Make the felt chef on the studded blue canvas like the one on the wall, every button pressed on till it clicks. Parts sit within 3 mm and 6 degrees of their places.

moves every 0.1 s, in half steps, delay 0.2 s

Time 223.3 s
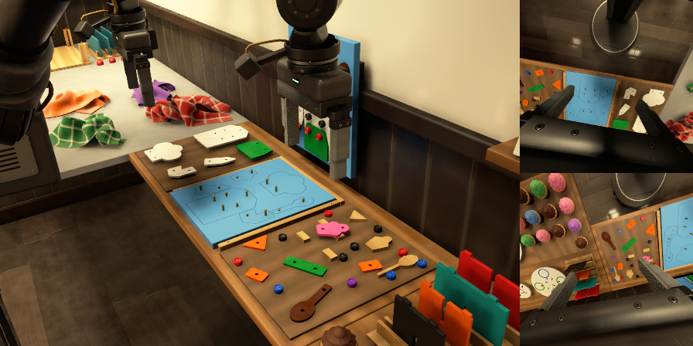C528 R508580405500600500456500590110e464493363 L431581485500600500456500590110e413489541

hold
R500494500 L500494500
R500482500e500482500 L500482500e500482500
R500464500e500464500 L500464500e500464500
R498448500e500450500 L498448500e498450500
R498440500e496448502 L498442500e494446500
R498446502e498450502 L498448500e496450500
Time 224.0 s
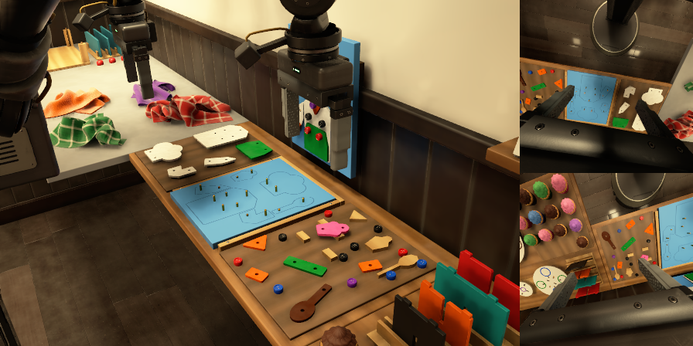C528 R509575405500600500456500590110e464489363 L432577485500600500456500590110e413485541

R500452502e500454502 L500452500e500454500
R500456500e500456500 L500456500e502456500
R502460500e502456498 L502458500e502458500
R500470500e506462498 L500470500e508464500
hold
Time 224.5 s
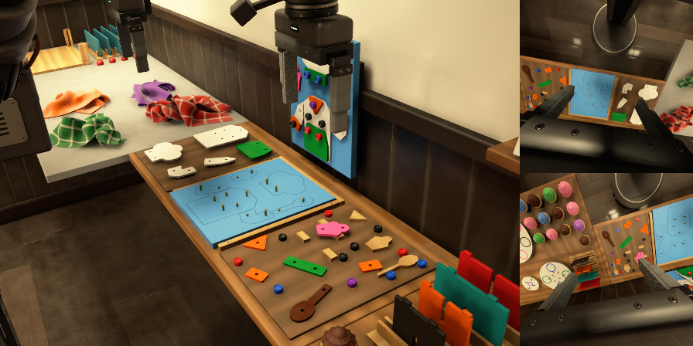C528 R509563405500600500456500590110e464477363 L432564485500600500456500590110e412473542

hold
hold
hold
hold
hold
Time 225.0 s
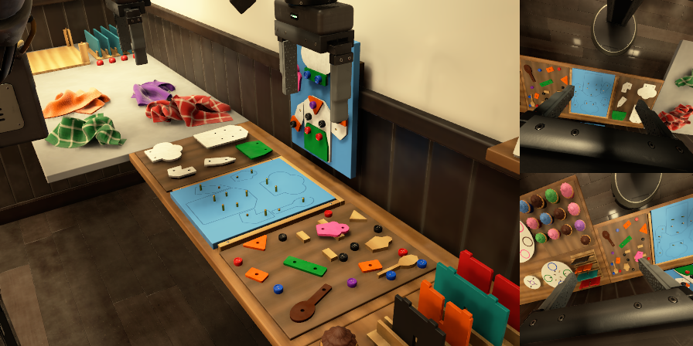C528 R509560405500600500456500590110e465473363 L431561485500600500456500590110e414469541

B506500495
B520500485
B535499473
R512506502 B544499466
B541499469
B530499477
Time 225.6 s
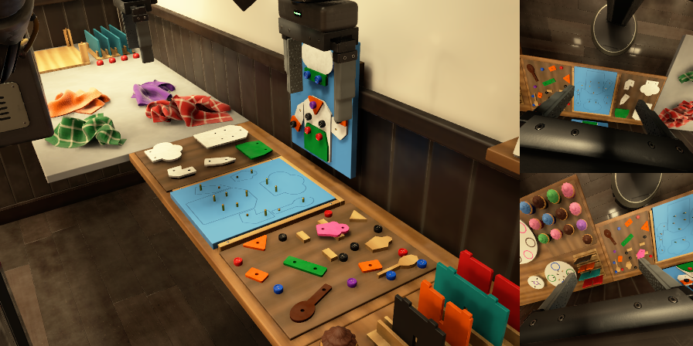C528 R511559402501600500460500592110e468473362 L437561485501600500459500591110e424469542

B513500489
hold
hold
hold
hold
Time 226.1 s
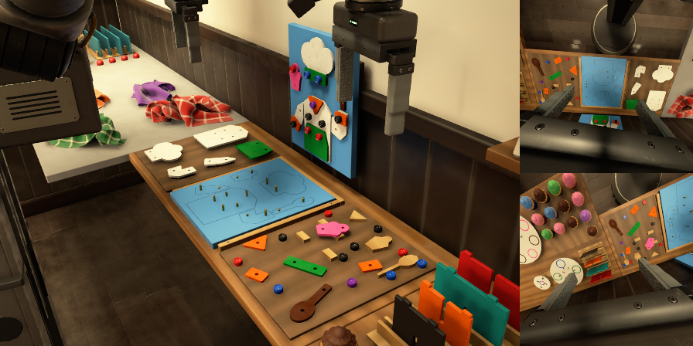C528 R525562397499600500466500594110e472473359 L457562485498600500466500594110e441469543

R518508506
hold
hold
hold
hold
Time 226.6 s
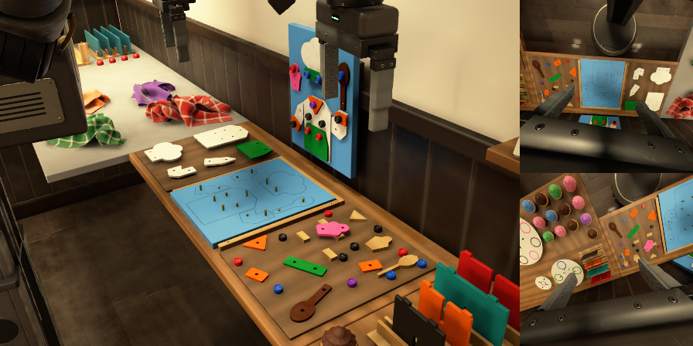C528 R521561397500600500466500594110e472473360 L453562485500600500465500594110e441469543

hold
hold
hold
R508502496
R500496490504502500500
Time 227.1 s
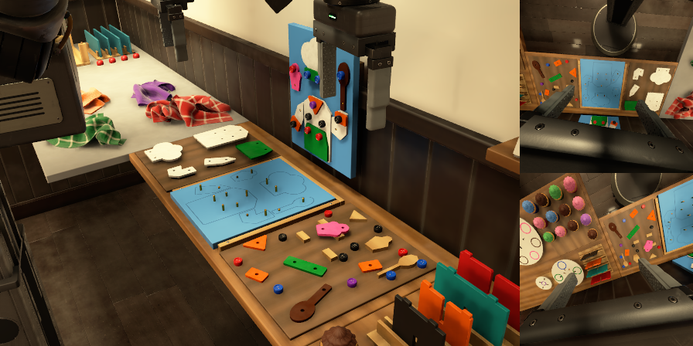C528 R519560397500600500466500594110e472473360 L451561484500600500466500594110e441469543

R492490484506504498500
R490488480508504496500e477502473
R493488476508504496500e473502471
R497490472510504498500e469506465
R497490472512504498500e465512457
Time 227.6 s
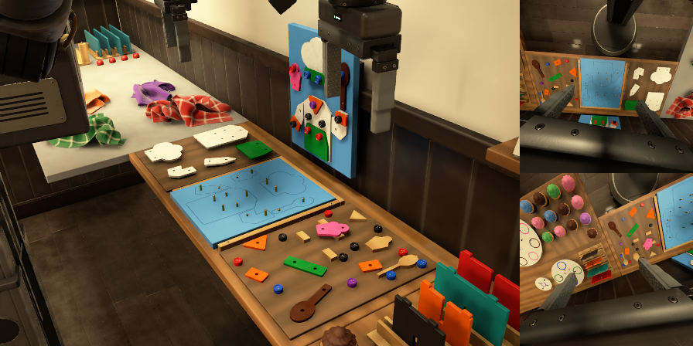C528 R520559394501600503468497595110e470473356 L452561485500600500465500594110e441469543

R493490470516504496500e461516451
R487492468518504496500e457520447
R483494468520504496500e457528445
R483496472522504495500e455536443
R485500478524502493500e455544441
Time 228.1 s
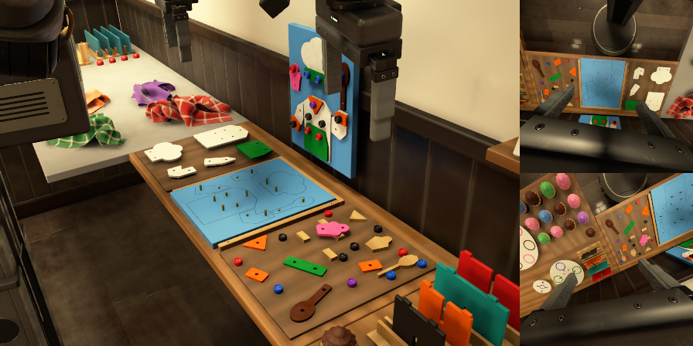C528 R519557387504599515471487595110e461476345 L453561485500600500465500594110e441469543

R488504484526500493500e457550443
R488508490528498493500e461558445
R488510498530496495500e465568447
R488512510532492493500e471576451
R491514522534490493500e479582456
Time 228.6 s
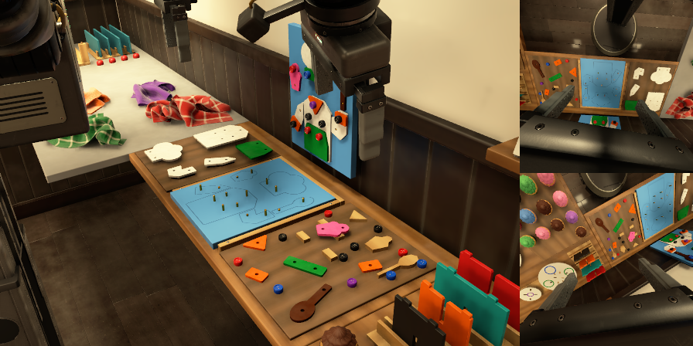C528 R515557382509593535471469590110e450488331 L453561485500600500465500594110e441469543

R493514534536486491500e485586462
R495512546536482491500e497590470
R497510560536480489500e510594480
R498508570536478491500e522598487
R498510582536476493500e536598499
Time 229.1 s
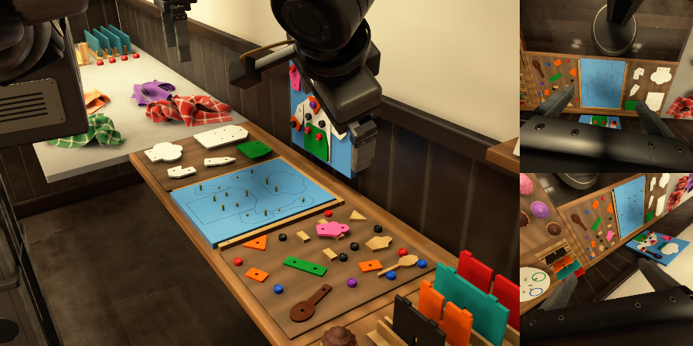C528 R513560388510578562460446574110e446508321 L453561485500600500466500594110e441469543

R498512590534476497500
R496518598530476505500e562588521
R494526604524476513500e577580536
R491532612518474520500e589572552
R485538616509474524500e596554564
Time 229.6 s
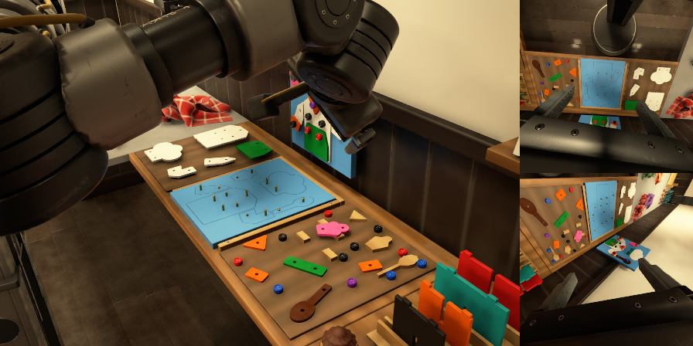C528 R512563407498557582446430547110e455531321 L453561485500600500465500594110e441469543

R477542617501474528500e602540574
R471542615491472528500e600520586
R464540605483472528500e596496590
R462538595477472523500e590480594
R462534581470474519500e584466596
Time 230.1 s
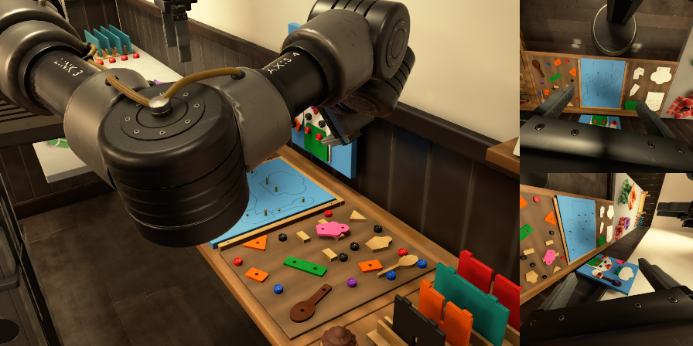C528 R508572435468548582454417531110e479543338 L453561485500600500465500594110e441469543

R466532567464476513500e574456600
R471530551460478509500e564438601
R479526536458482503500e554430595
R487522522456486499500e540422593
R496518508454488495500e532416591
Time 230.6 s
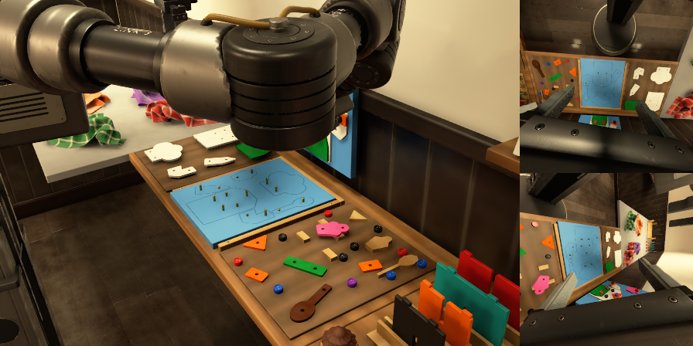C528 R499581454445560558458420543110e499535362 L453561485500600500465500594110e441469543

R506512496454492491500e522414588
R516504486454496487500e512412584
R522500479456498485500e504416576
R527494473458500483500e496416572
R531486469460504483500e489422564
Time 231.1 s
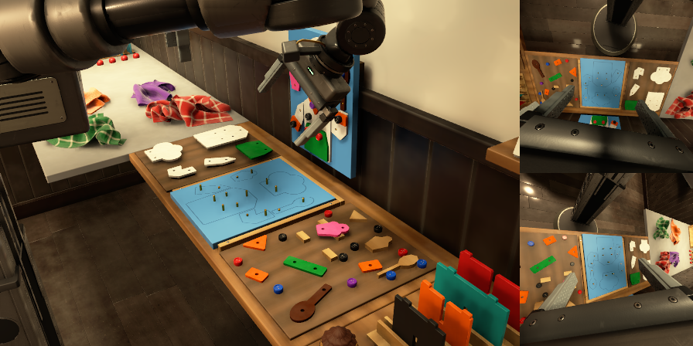C528 R499585456444579527451443565110e506515383 L453561485500600500465500594110e441469543

R533480467464506483500e483424558
R533476465466506481500e481432554
R533474467470506481500e479438546
R531474469474506483500e479446538
R527474471478508485500e479454533 L500500500
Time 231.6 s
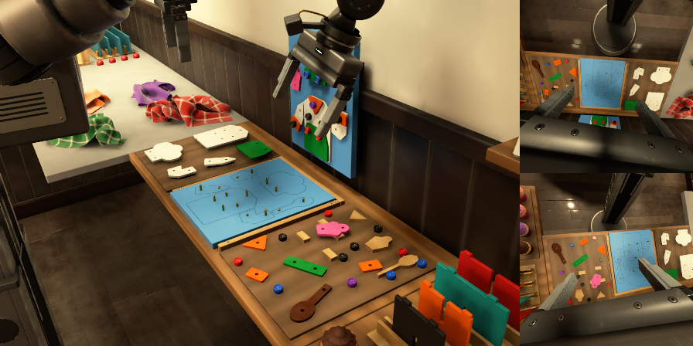C528 R507581449457590500447475581110e503496398 L453561485500600500465500594110e441469543

R523476475482506486500e483464526
R520478480486506490500e485470522
R514482486490504492500
R508490492494502494500
R504496496
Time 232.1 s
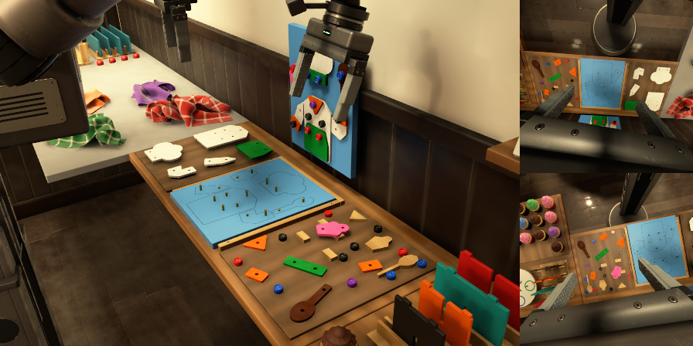C528 R513575442468594486450496587110e498485406 L453561485500600500465500594110e441469543

R502498498
hold
hold
hold
hold
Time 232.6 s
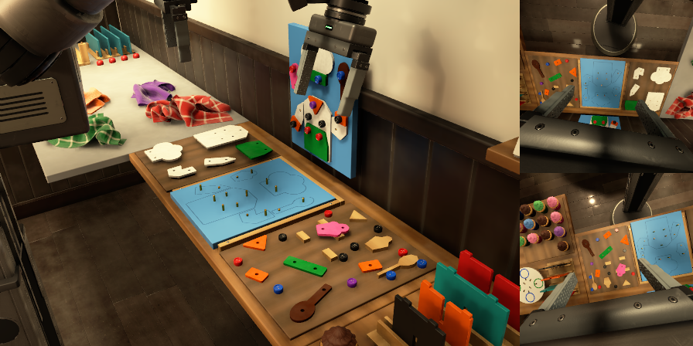C528 R515574441470594484451500587110e497483407 L453561485500600500465500594110e441469543

hold
R500500502
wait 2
L500502502500498500500
L500512516500484500500
L501526532500466500500
L503542554500446500500
L504554568500432500500
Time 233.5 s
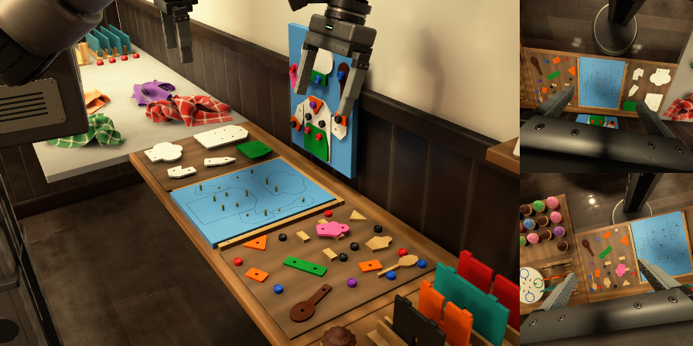C528 R515574441470594484451500587110e497484407 L453563486500600500459500591110e441469544

L504560576500426500500
L504560576500424500500
L504560574500422500500e507542560
L504558572502422500500
L504560574502424500500
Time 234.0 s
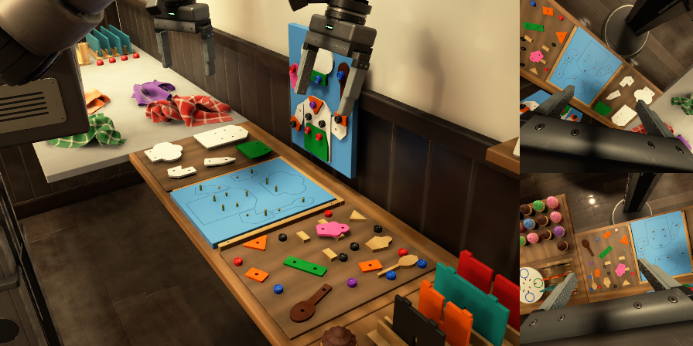C528 R515574441470594484451500587110e497484407 L454576503500600500416500554110e445479557

L504560574500424500500
L504560576500424500500
L506558574500424500500e491548558
L506558572502424500500e489546556
L504558572502424498500e485550556
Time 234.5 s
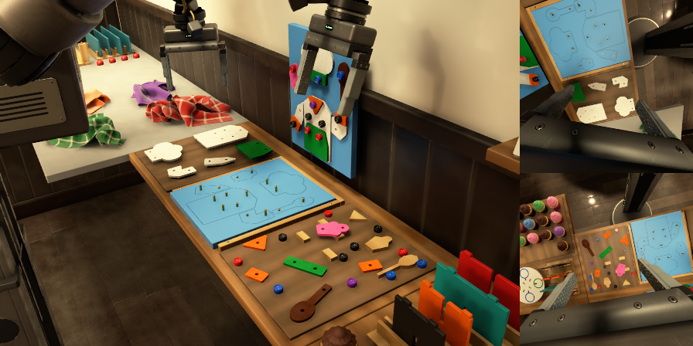C528 R515574441470594484451500587110e497484407 L455591521499600500400499491110e445491573

L504560574502422498500e479550562
L504560574500424498500
L504560574500424500500
L506560574500424500500
L506560574500424500500
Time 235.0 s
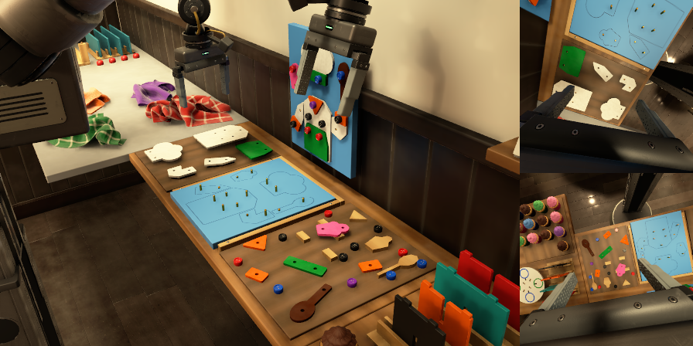C528 R515574441470594484451500587110e497484407 L456606539500600500426500432110e441503587

L504558572502424500500
L504558572502424500500e465546545
L504560572502424498500e463544543
L506560574500424498500
L504560574500424498500e455564541
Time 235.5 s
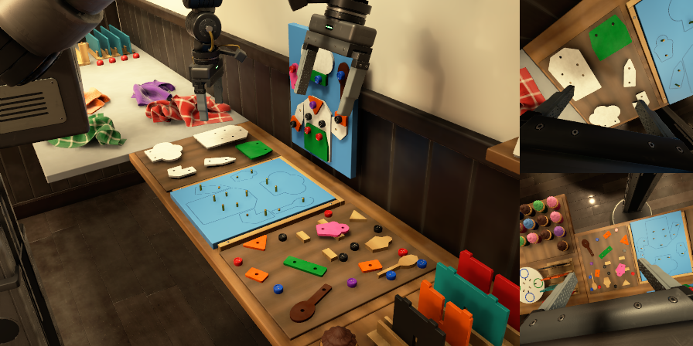C528 R515574441470594484451500587110e497484407 L457621557499600500483500401110e433517600

L504558572500426500500e455562539
L504556566502432500500
L503548546502452500500
L501542524500472500500
L502524508
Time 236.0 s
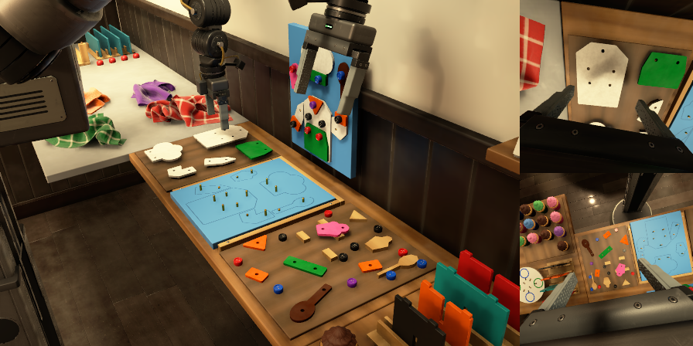C528 R515574441470594483451500587110e497483407 L457635574499600500543500410110e423530609

hold
L500500500
hold
hold
hold
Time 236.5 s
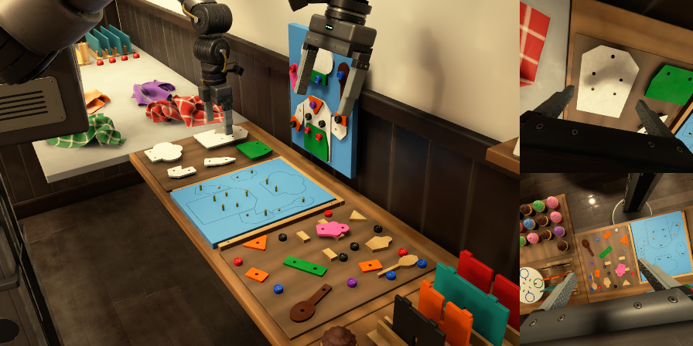C528 R515574441470594484451500587110e497483407 L458639576499600500550500413110e421534610

L502516506502502498500
L504532510
L502540508
L502534504
L500522502
hold
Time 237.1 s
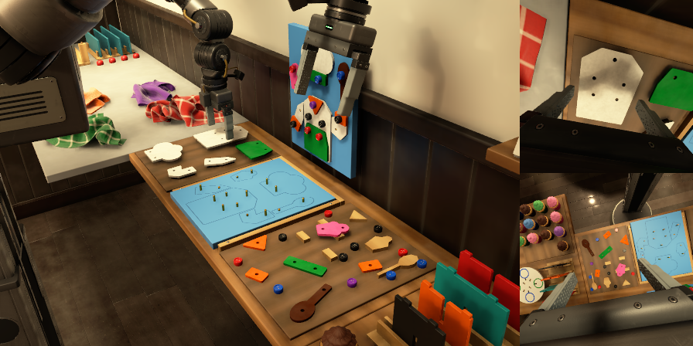C528 R515574441470594484451500587110e497483407 L458644578500600501549500413110e422538609

hold
hold
R498500500500500500460 L500500498500500500460
R500500500500500500460 L500500500500500500460
R500500500500500500460 L500500500500500500460
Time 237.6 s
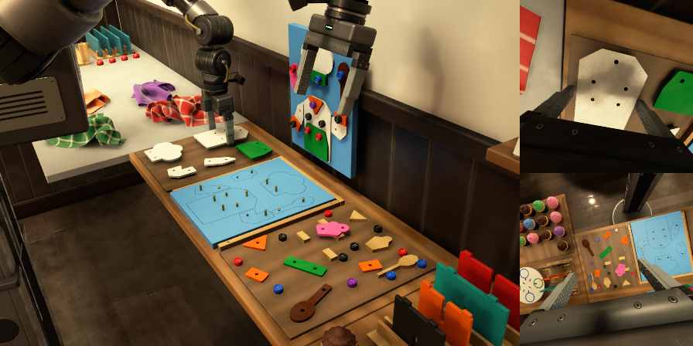C528 R515574441470594484451500587110e497483407 L458647578500600501549500413110e422540609

R500500500500500500460 L500500500500500500460
R498500500500500500460 L500500500500500500490
R500500500500500500460 L500500500500500500490
R500500500500500500460 L500500500500500500490
R500500500500500500470
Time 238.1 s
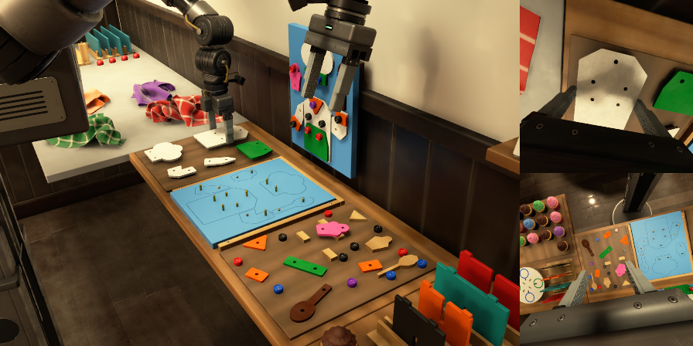C528 R514574441470594484451500587059e497483407 L458647578500600500549500413102e422540609

hold
hold
R500504504504500494500 L500486500
R498512512512502484500 L498464500
R497522522523502471500 L500446482
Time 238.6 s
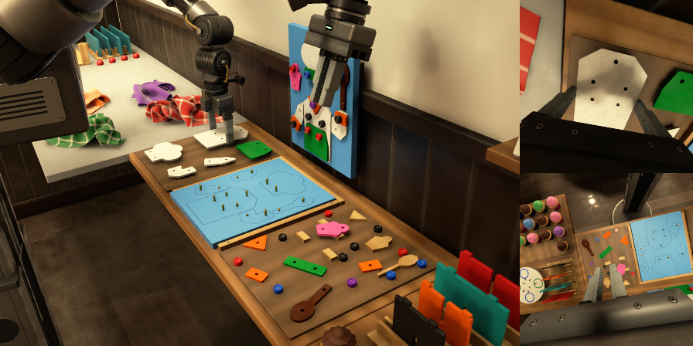C528 R514574441470594484451500587014e497483407 L458647578500600500549500413102e422540609

R497532532535502457500e504536396 L503438454
R499536540543502449500e500530428 L504450422e541470473
R501536542547502445500e500546406 L508474398e561486455
R499534546549502445500 L509494386
R499534546547502445500 L509504384
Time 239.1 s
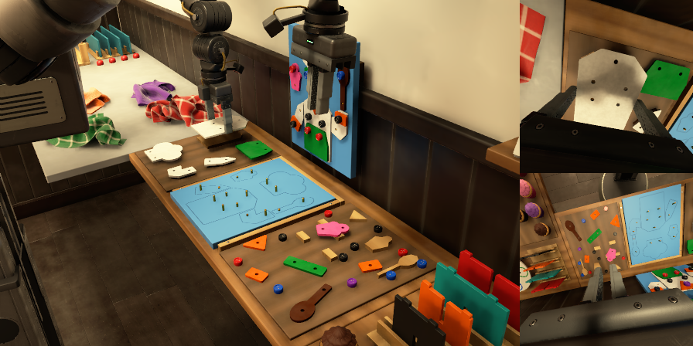C528 R514580448496600504451495587014e498488390 L458636571500600500549500413102e424533608

R497528546545502447500 L511502384
R495526544545502447500 L507502384e574510418
R495522536539502455500 L507502384e572510408
R495516524529502467500 L507500382e566512406
R498508512518500480500 L509500382e560514403
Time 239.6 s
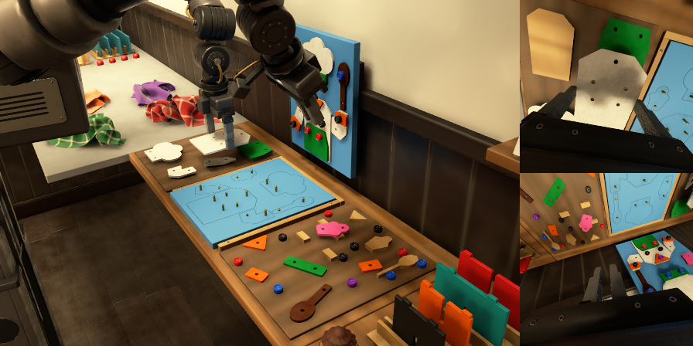C528 R514587459539583540448484584014e500503377 L461636542500600501549501413102e443536591

L507504382e556512397
L509502382
R498500502 L507502384
L507500386
L507500388498500498500
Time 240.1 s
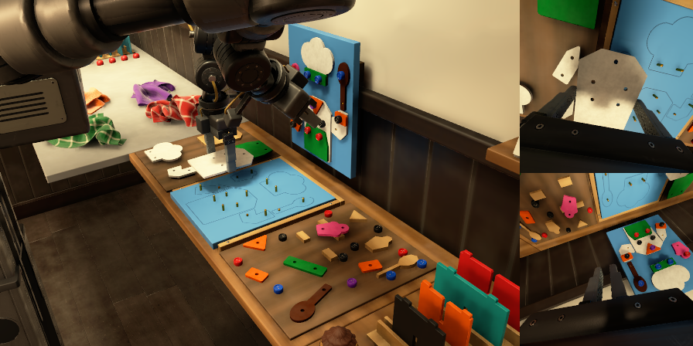C528 R513590462552569551445481582014e502513374 L464636513500600501549501413102e458538566

L506506400
L504514426
L503520456
L502526482
L500522496
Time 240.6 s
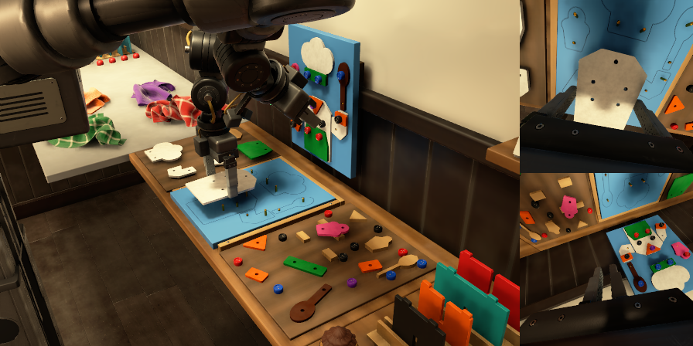C528 R513590462552569551445481582014e502513374 L465637490500600500549500413102e464542543

hold
hold
L500500500
hold
hold
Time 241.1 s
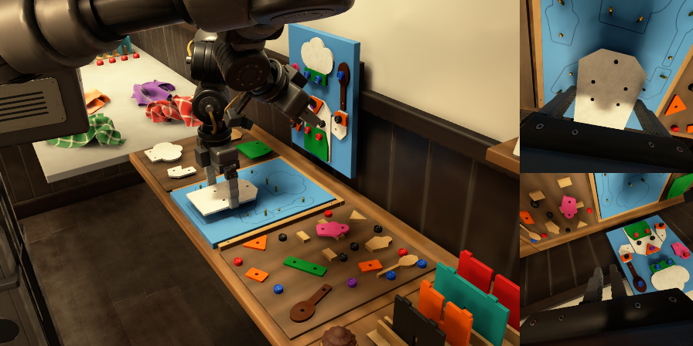C528 R513590462552569551445481582014e502513374 L466641486501600500549500413102e464545540

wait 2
L496500500502500500500
L494500500
L494502500
L498504502
L498514502
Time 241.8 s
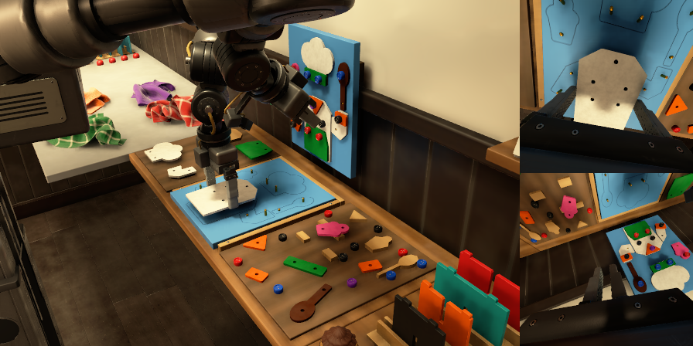C528 R513590462552569551445481582014e502513374 L465642486501600501549500413102e464546539

L500522502
L500524500
L500520500
L500512498
hold
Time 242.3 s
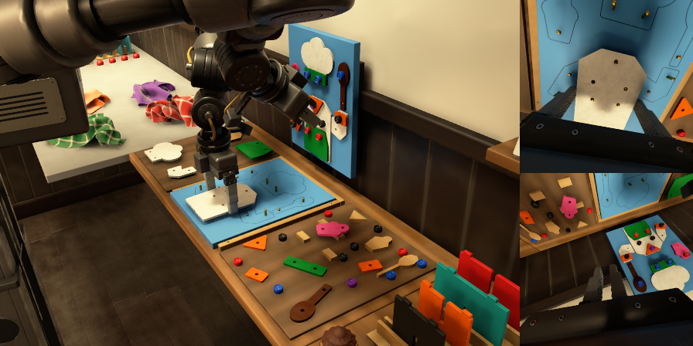C528 R513590462552569551445481582014e502513374 L465645486501600501549500413102e464548539

hold
hold
L500500500500500500510
hold
hold
hold
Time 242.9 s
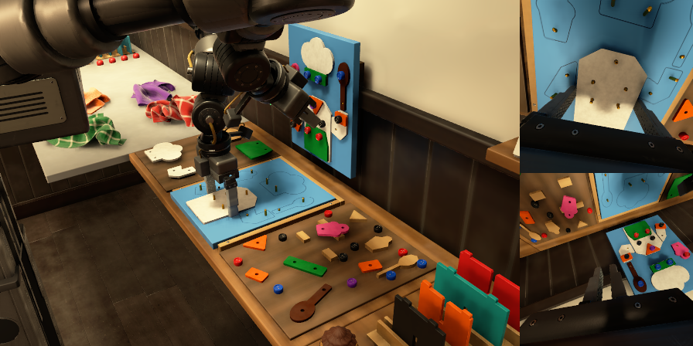C528 R513590462552569551445481582014e502513374 L465647486501600501549501413102e464549539

L498486502
L498462502e506464502
L490446516500490500500e505458522
L473444545500472500500e499458550
L456460575500452500500e494458574
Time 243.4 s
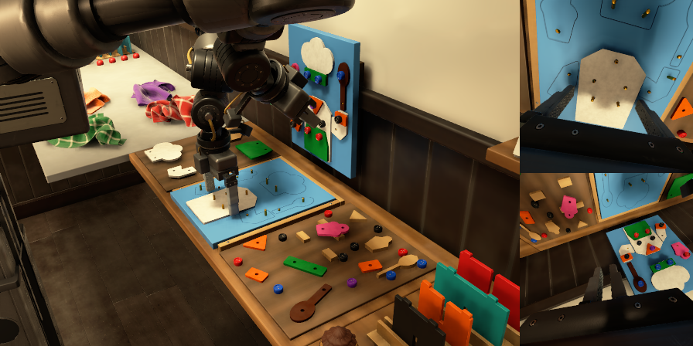C528 R513590462552569551445481582014e502513374 L465645486501600501549501413110e464547539

L444478597498440500500e486466586
L438496605498434500500e478484597
L436502607500434500500e470502603
L438502605500434500500e462506603
L436502606500432502500
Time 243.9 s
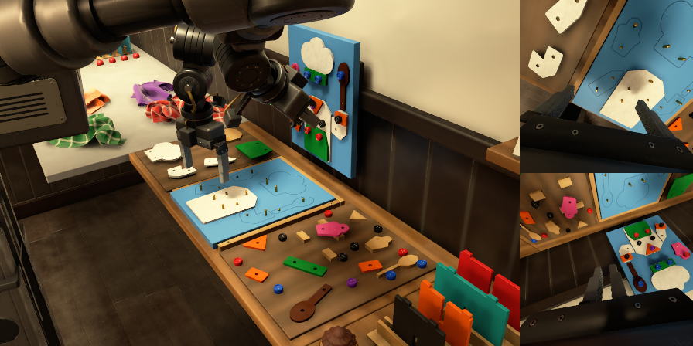C528 R513590462552569551445481582014e502513374 L454636504501600500578499438110e462539556

L436502606500432502500
L436502607500432502500
L436502607500434500500
L436502606500434500500
L436502604500434500500
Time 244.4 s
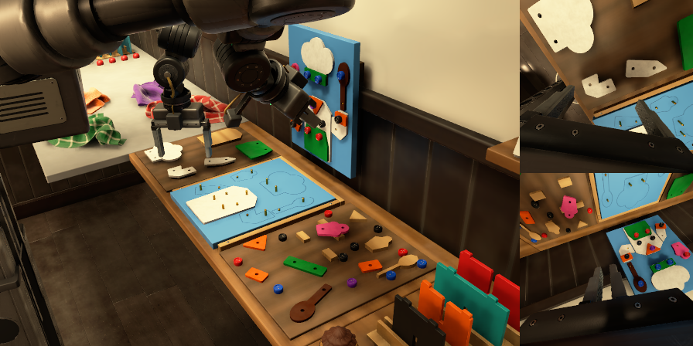C528 R513590462552569551445481582014e502513374 L439636529501600500600500490110e449540583

L440504601500436500500
L452508583500448500500
L467518555500466500500
L485520526500484500500
hold
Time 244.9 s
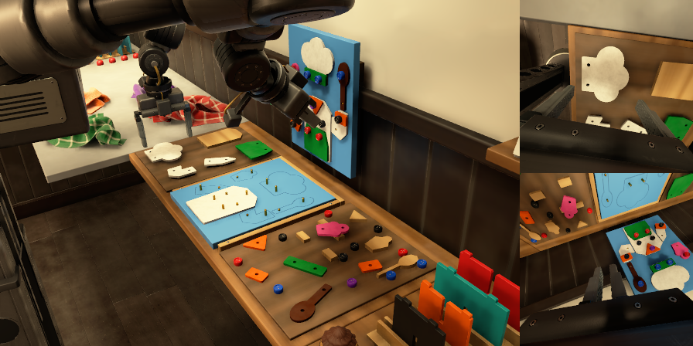C528 R513590462552569551445481582014e502513374 L424637553501600500591499542110e423541608

hold
hold
L500500500
hold
hold
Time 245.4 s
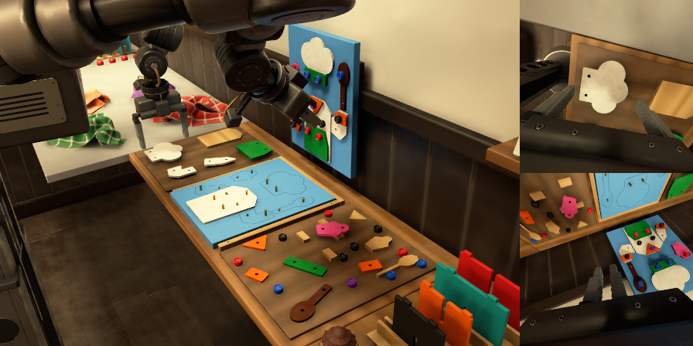C528 R513590462552569551445481582014e502513374 L422639557501600500587499549110e417543612

L496518498500500502500
L494534496
L496540496
L498534498
L498522500
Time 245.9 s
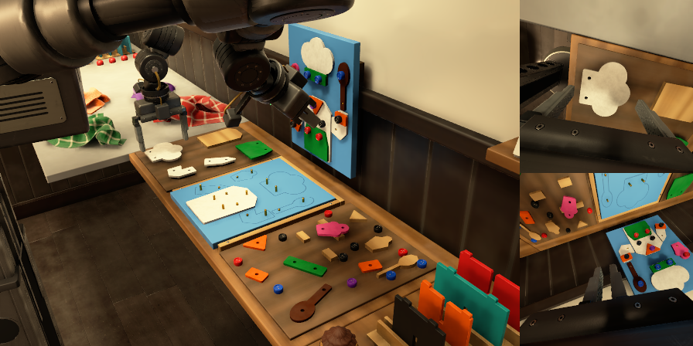C528 R513590462552569551445481582014e502513374 L422643557500600500587500549110e417546611

hold
L500500500
hold
hold
hold
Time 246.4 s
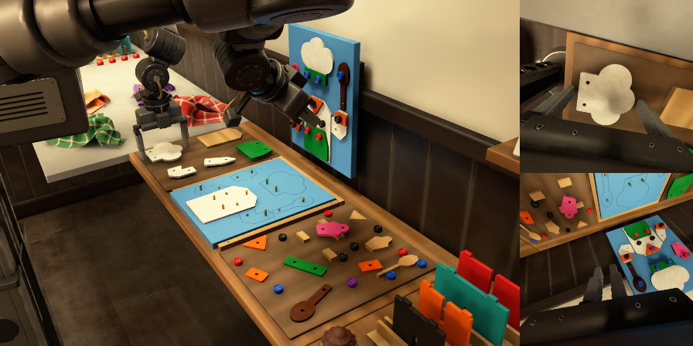C528 R513590462552569551445481582014e502513374 L421647556500600500587500549110e416550611

R500500500500500500540 L500500500500498500460
R500500500500500500540 L500500500500498500460
R500500500500500500540 L500500500500500500460
R500498500500500500538 L500500500500500500460
L500500500500500500490
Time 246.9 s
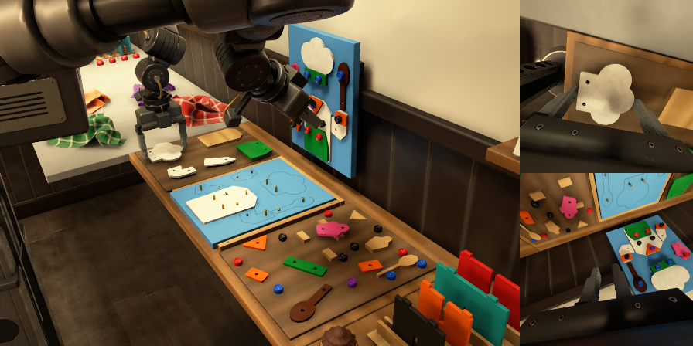C528 R513590462552569551445481582023e502513374 L421647556500600500587500549100e416550611

L500500500500500500490
R500502498498500500500 L500496500500500500490
R504508490490494500500 L500476500
R510518480478484501500 L504454496
R515528466464472503500 L526442483
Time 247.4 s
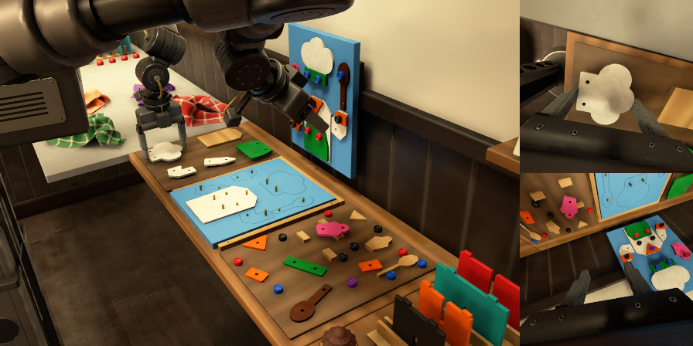C528 R513590462552569550445482582061e502513375 L421647556500600500587500549095e416549611

R521536456454464505500e494482496 L549444465
R523542449448456509500 L577462448
R525542449450452511500 L593486440
R523542449452450513500 L601500436
R523538451454450513500 L598502434e576488428
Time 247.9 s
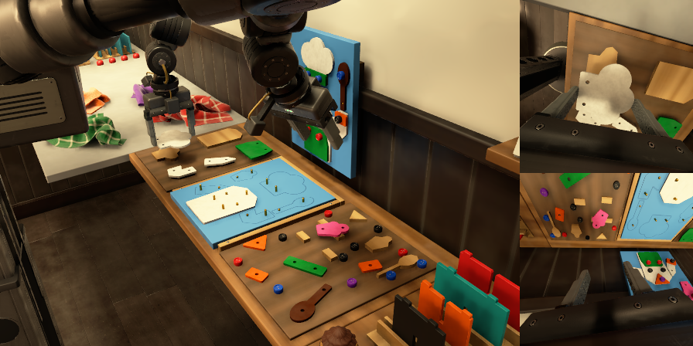C528 R517598453536586536424505565061e501511373 L432635549500600500587500549095e427540605

R521536450456448515500 L598502434
R521536450460446519500e513508532 L598502434
R519536450464448521500e515516534 L598502434
R519534454469450523500 L600502434
R515524464476462519500 L601500436
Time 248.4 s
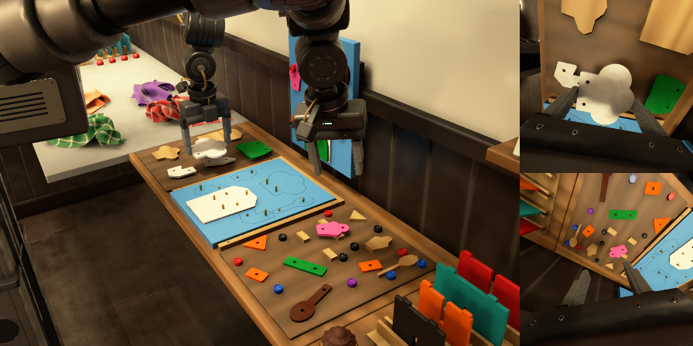C528 R523607441513598513403510523061e503510378 L457636534499600500587500549095e446538588

R509516478484474512500 L599502436
R504508490 L597500436
R500502496 L596500434
R498500498500500500500 L597500436
L591502438e528502405
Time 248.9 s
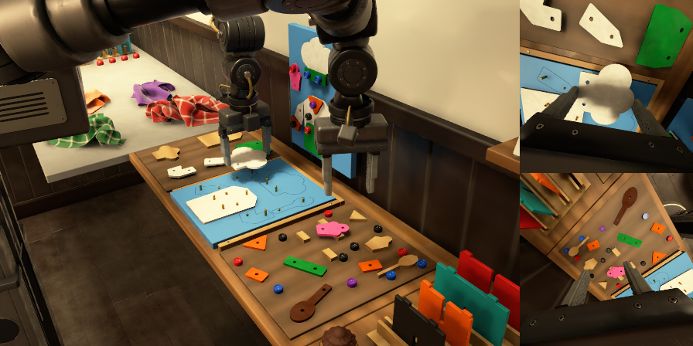C528 R526612434500600500400500498061e505512385 L481637518499600500587501549095e457539568

R500500500 L573510452e520502418
L551518467e513508436
L528524485e505518464
L510526496500500498500
L502518502
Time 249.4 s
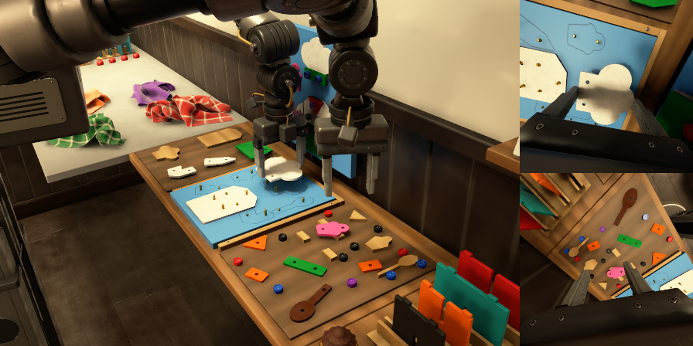C528 R526612434500600500400500498061e505512385 L499639506499600500587501549095e464540547

hold
hold
hold
hold
hold
